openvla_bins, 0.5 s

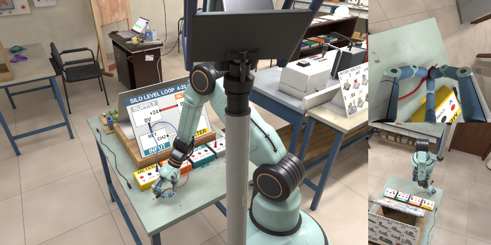R -108 314 1109, -43 89 12, -87 -45 20, 8, tips 0 -13 133, 8 5 131, -11 8 133. Base. Camera 907, -2 -84 -54

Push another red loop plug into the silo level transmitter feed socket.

129 122 125 131 128 126 0 128 128 128 128 128 128 128 128 128 128 128 128
